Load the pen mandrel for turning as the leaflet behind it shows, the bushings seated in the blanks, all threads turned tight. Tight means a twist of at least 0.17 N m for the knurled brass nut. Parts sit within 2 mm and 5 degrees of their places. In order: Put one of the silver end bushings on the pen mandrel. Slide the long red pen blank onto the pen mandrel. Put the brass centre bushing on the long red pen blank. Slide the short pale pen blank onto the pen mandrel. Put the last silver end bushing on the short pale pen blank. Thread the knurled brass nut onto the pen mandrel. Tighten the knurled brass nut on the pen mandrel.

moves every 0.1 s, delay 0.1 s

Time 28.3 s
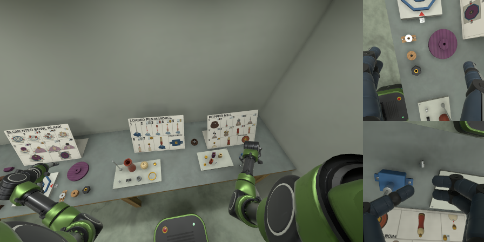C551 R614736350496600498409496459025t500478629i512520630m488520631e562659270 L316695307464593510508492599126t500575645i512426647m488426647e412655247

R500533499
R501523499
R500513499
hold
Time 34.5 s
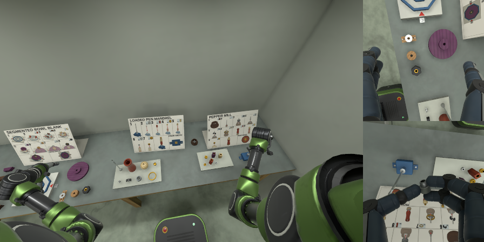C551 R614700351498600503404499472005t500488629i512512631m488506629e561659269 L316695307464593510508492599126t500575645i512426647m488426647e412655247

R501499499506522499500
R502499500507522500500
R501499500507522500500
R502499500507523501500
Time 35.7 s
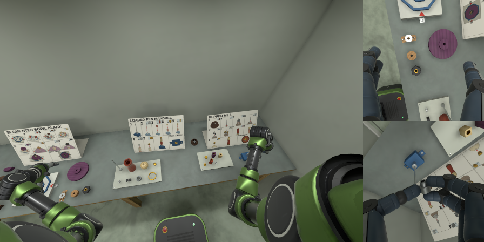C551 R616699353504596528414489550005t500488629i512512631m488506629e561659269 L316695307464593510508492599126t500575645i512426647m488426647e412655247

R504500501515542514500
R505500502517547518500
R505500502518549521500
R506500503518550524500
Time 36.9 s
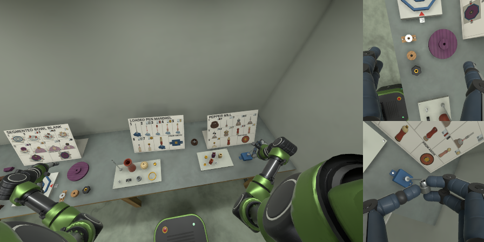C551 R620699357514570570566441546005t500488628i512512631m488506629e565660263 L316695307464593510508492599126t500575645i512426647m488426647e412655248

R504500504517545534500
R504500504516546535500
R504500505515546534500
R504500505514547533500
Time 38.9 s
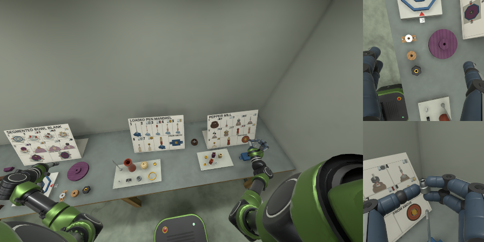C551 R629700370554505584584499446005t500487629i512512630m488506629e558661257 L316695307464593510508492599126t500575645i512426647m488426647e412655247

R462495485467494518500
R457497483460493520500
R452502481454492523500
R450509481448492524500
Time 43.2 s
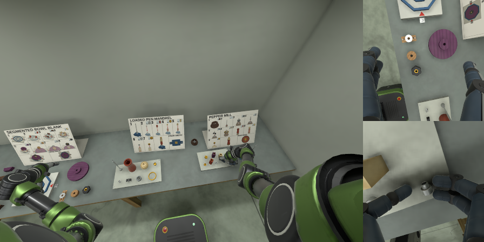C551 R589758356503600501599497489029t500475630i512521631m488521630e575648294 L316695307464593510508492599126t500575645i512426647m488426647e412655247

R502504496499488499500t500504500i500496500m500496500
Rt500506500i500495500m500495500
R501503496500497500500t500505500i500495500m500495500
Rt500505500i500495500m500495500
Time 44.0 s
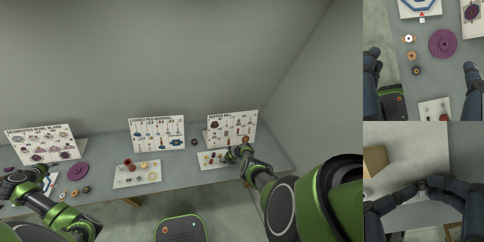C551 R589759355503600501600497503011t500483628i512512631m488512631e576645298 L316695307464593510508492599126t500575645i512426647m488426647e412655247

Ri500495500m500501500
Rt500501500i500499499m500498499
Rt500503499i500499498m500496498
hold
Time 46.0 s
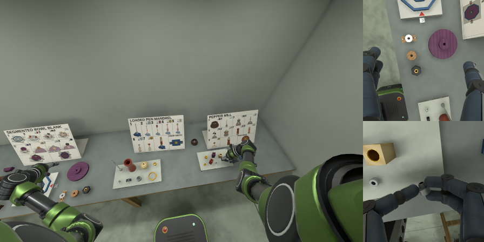C551 R589750355503600501600497503008t500485629i512510631m488510630e571652287 L316695307464593510508492599126t500575645i512426647m488426647e412655247

hold
hold
R498502498500508500500
R495505497500517500500
R491509495500528500500
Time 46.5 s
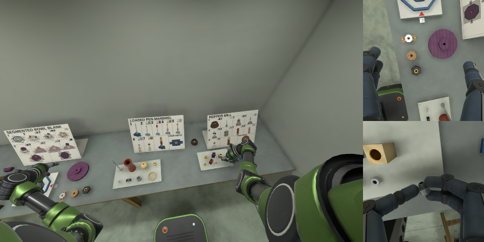C551 R588750355503600500600497499008t500485629i512510631m488510630e570653285 L316695307464593510508492599126t500575645i512426647m488426647e412655247

R489512494500535500500
R488512493500538500500
R489512493500536500500i500497499m500499500
R491512494501528500500
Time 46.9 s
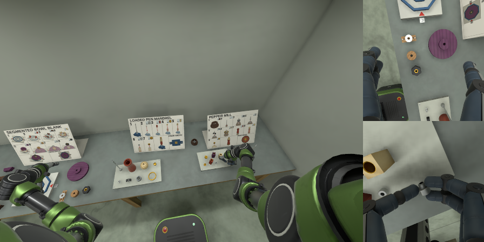C551 R585754353503600498592496462008t500485629i512510631m488510630e566656278 L316695307464593510508492599126t500575645i512426647m488426647e412655247

R494513496501519500500
R497512497i500498499
R499511499
Rt500501500i500499500
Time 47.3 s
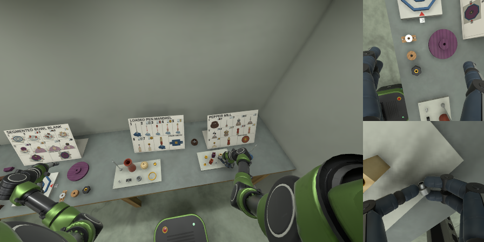C551 R583758352503600498582496443007t500485629i512509631m488510630e564657276 L316695307464593510508492599126t500575645i512426647m488426647e412655247

Rt500499500i500501500m500501500
Rt500497500i500502500m500503500
R500501498t500496500i500504499m500504500
Rt500495501i500505500m500505500
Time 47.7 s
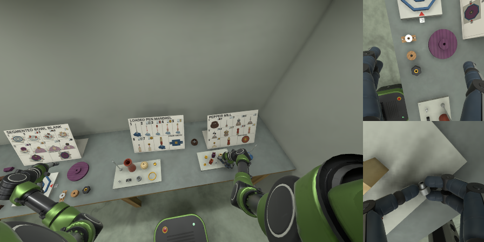C551 R583759352503600498582496443010t500484628i512511631m488511630e564657277 L316695307464593510508492599126t500575645i512426647m488426647e412655247

Rt500490501i500511500m500510500
Rt500489501i500509500
Rt500489502
Rt500491502i500502500
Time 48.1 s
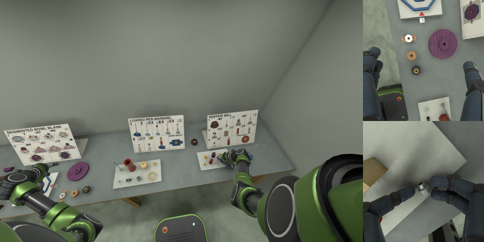C551 R583759352503600498582497443027t500476628i512520631m488520630e564657277 L316695307464593510508492599126t500575645i512426647m488426647e412655248

hold
Rt500495502
hold
Rt500497503
hold
Rt500498503
hold
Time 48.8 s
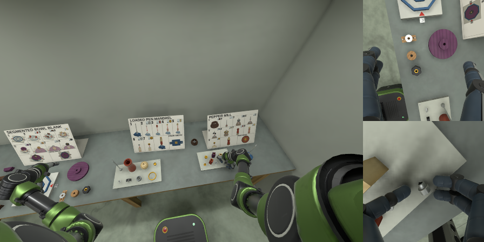C551 R583759352503600499582497443031t500473629i512521631m488522630e565657277 L316695307464593510508492599126t500575645i512426647m488426647e412655248

R500502499499494499500t500498502
R500501500499483499500t500498502
R500501500499470499500
R500501500499460499500t500499502
R500502500499454499500
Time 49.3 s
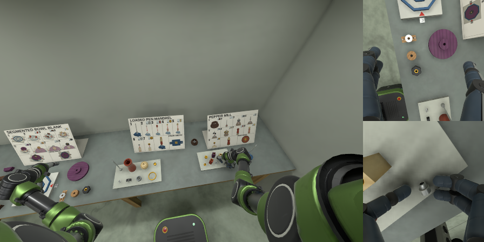C551 R583758353504600499592496460031t500473630i512521631m488522630e567655282 L316695307464593510508492599126t500575645i512426647m488426647e412655248

R499502499499452499500
R499503498499458499500t500499501
R499503497499469499500
R500503497499481499500t500505500i500495500m500495500
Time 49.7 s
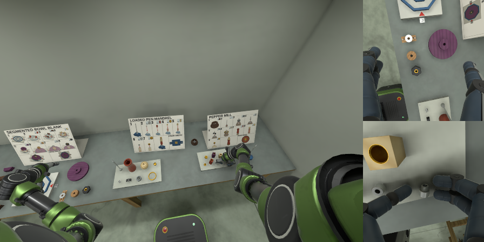C551 R583758353505600501599495509030t500475630i512521631m488522630e570650291 L316695307464593510508492599126t500575645i512426647m488426647e413655247

hold
Rt500505500i500495500
Rt500504500i500495500m500495500
Rt500504501i500495500m500495501
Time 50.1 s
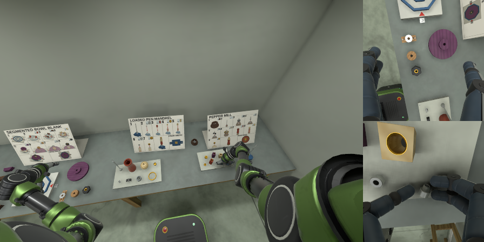C551 R583759353505600501598495521020t500480629i512517631m488517630e571649293 L316695307464593510508492599126t500575645i512426647m488426647e413655247

Rt500504501i500495500m500495500
Rt500504501i500495500m500495500
Rt500504501i500495500m500495500
Rt500499501i500495500m500499500
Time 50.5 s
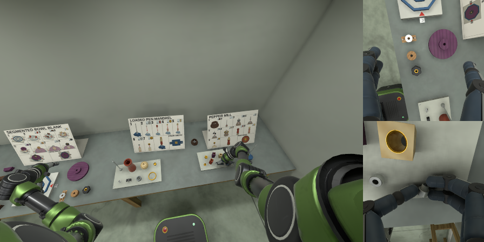C551 R583759353505600501598494521010t500484629i512511631m488512631e570649293 L316695307464593510508492599126t500575645i512426647m488426647e413655248

Ri500495500
Rt500501500i500500499m500498499
R501502499t500503499i500500499m500496498
Rt500504499i500500499
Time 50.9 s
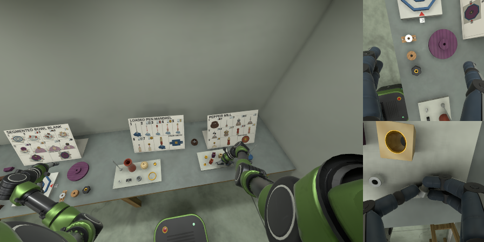C551 R583759353506600501598494521008t500485629i512508631m488512631e570649293 L316695307464593510508492599126t500575645i512426647m488426647e412655247

Ri500499499m500496498
hold
hold
R502498499t500502500
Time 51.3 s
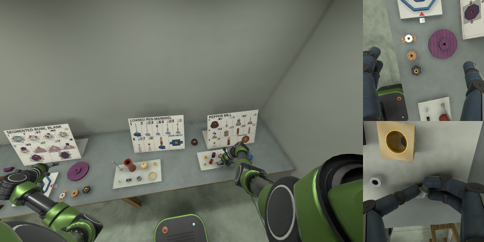C551 R583759353506600501598494521007t500486628i512508630m488512631e571649294 L316695307464593510508492599126t500575645i512426647m488426647e413655248

R502495499
R501492499
R501490499
R500485498
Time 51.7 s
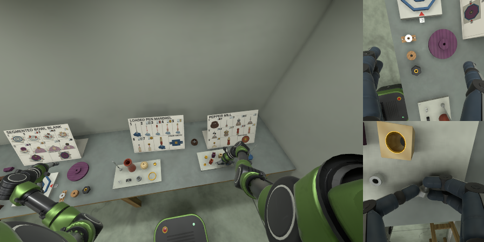C551 R582757353506600501598494521007t500485629i512508630m488512631e569651290 L316695307464593510508492599126t500575645i512426647m488426647e412655247

R500481499
R500479499
R500481500
R501487499
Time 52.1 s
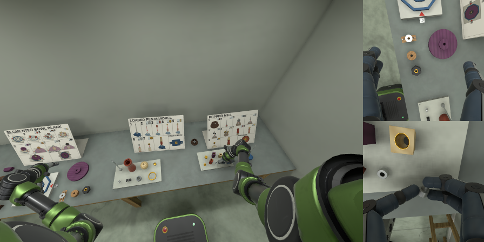C551 R583751353506600501598494521007t500485629i512508630m488512631e567653286 L316695307464593510508492599126t500575645i512426647m488426647e412655247

hold
hold
hold
hold
R502488499506501498500
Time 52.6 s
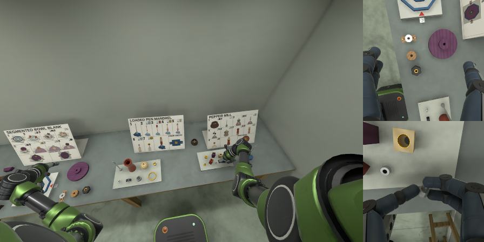C551 R583749353506600501598494521007t500485629i512508630m488512631e567654285 L316695307464593510508492599126t500575645i512426647m488426647e412655247

R503475499512502496500
R505458499519503494500
R507446499525504492500
R508436499529505490500t500503498
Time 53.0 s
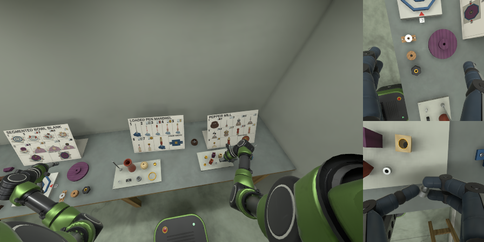C551 R584739353512598518598485516007t500485629i512508630m488512631e561659270 L316695307464593510508492599126t500575645i512426647m488426647e412655247

R509432499532506489500
R510429500533506489500
R512431501534506489500
R519437504535506488500
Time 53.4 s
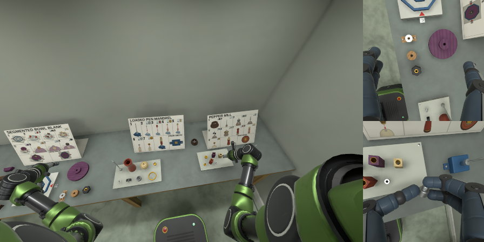C551 R588716355525583550596471501007t500486628i512508630m488512631e552662250 L316695307464593510508492599126t500575645i512426647m488426647e412655248

R529448507535506487500
R543465513535506485500
R555480518534506483500
R564493521533506483500
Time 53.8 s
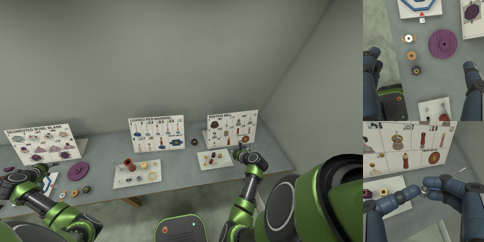C551 R600702359539553575590460482007t500486628i512508630m488512631e547661242 L316695307464593510508492599126t500575645i512426647m488426647e413655248

R567499522532507483500
R566502520530507484500i500500501
R561503517527507485500
R551503513522506488500
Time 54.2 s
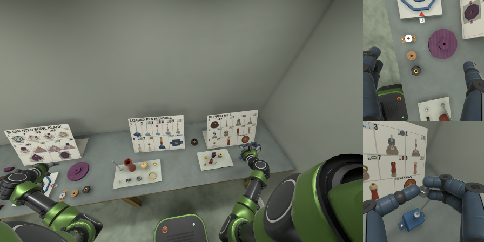C551 R620701367551517584580455461007t500486628i512508631m488512631e551662250 L316695307464593510508492599126t500575645i512426647m488426647e412655248

R539502510516504491500
R524501506510503494500
hold
hold
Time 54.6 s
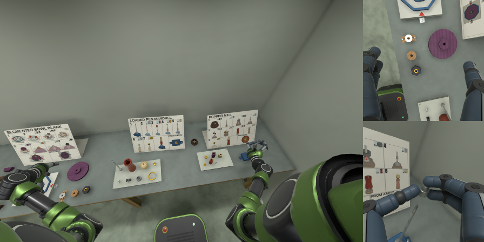C551 R630701370555500584575455451007t500486628i512508631m488512631e557661256 L316695307464593510508492599126t500575645i512426647m488426647e412655247

R501499499
hold
hold
R501504499499500501500
R500509500498500502500
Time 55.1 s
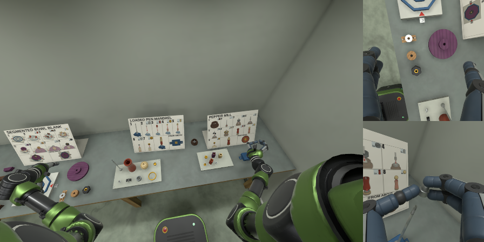C551 R630701370555500583574454451007t500486628i512508631m488512631e558661256 L316695307464593510508492599126t500575645i512426647m488426647e412655248

R500513500
R500514499498500502500
R500513499
R500511499
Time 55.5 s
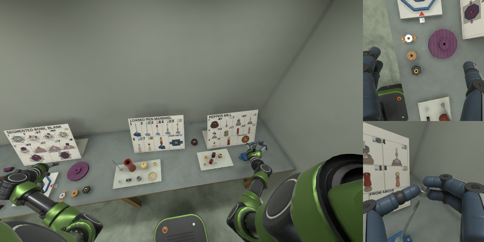C551 R630705370555502583575455452007t500486628i512508631m488512631e559661257 L316695307464593510508492599126t500575645i512426647m488426647e412655248

R501510499
R501509499i500499499
R501509499
R500508499
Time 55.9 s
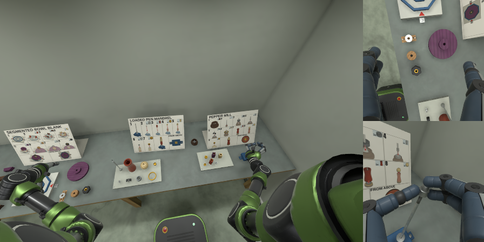C551 R630708370555503583575455452007t500486628i512508631m488512631e560661259 L316695307464593510508492599126t500575645i512426647m488426647e412655248

R500506499
hold
hold
hold
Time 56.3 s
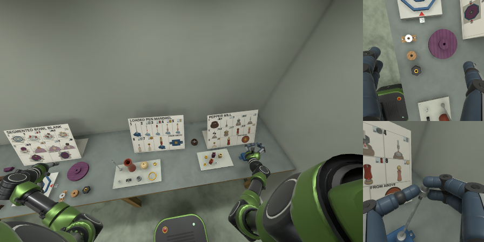C551 R630710370555503583575455452007t500486628i512508630m488512631e560661259 L316695307464593510508492599126t500575645i512426647m488426647e412655247

hold
R500499500493500504500
R500499500486500509500
R501499500479500513500
R501499500477500514500t500502499
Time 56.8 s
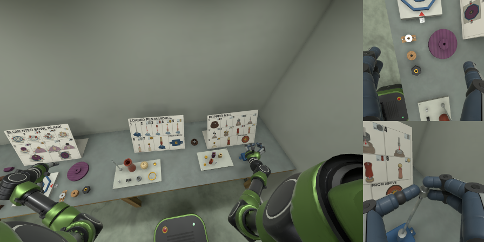C551 R630711370554514583578455456006t500486628i512508630m488512631e559661258 L316695307464593510508492599126t500575645i512426647m488426647e412655248

R502499500476501514500m500495498
R502500500476501514500
R502500500476501515500
R502500500476501515500
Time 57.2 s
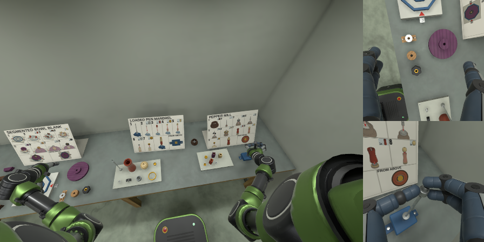C551 R630711371550543575585458468006t500486628i512507630m488512631e562660261 L316695307464593510508492599126t500575645i512426647m488426647e412655248

R502501501476501515500
R502501501476501515500
R501502501477500514500
R501505500480500512500
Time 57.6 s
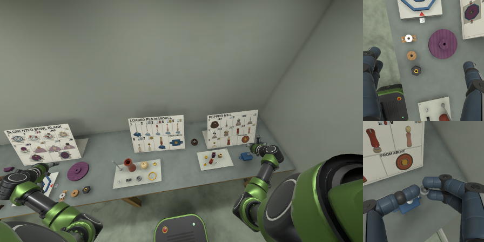C551 R631712370541569559591465477006t500486628i512507630m488511631e569658270 L316695307464593510508492599126t500575645i512426647m488426647e412655248

R501521500486500509500
R501539500
R500550499
R500551499t500501500m500497498
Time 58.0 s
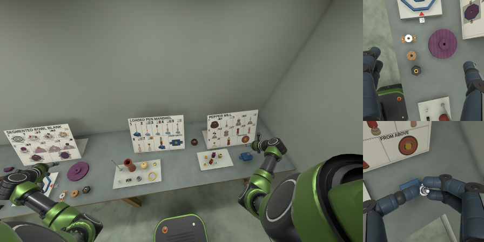C551 R630720370534581548594471482006t500486628i512507630m488511631e573655275 L316695307464593510508492599126t500575645i512426647m488426647e412655247

R500546499
R501542500
R500539499
R500536499
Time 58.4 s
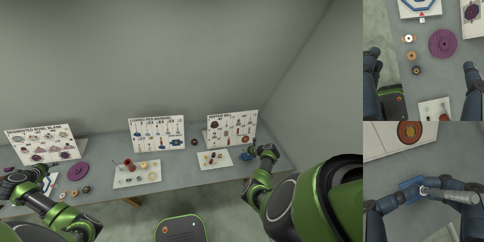C551 R630736370534581548594471482006t500486629i512507630m488511631e577653280 L316695307464593510508492599126t500575645i512426647m488426647e412655248

R500528499
R501518499t500501500m500498499
Rm500499500
R500503499t500499500i500501500m500501500
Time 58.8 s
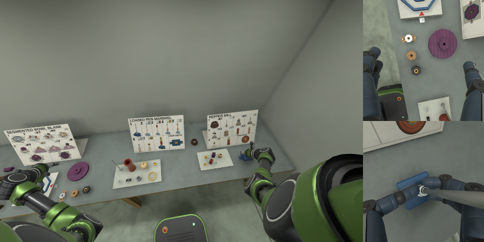C551 R630745370534581548594471482007t500486629i512507630m488511631e580651283 L316695307464593510508492599126t500575645i512426647m488426647e412655247

R500501499t500498500i500503500m500502500
Rt500496500i500504500m500504500
Rt500495500i500505500m500505500
Rt500491501i500513501m500510500
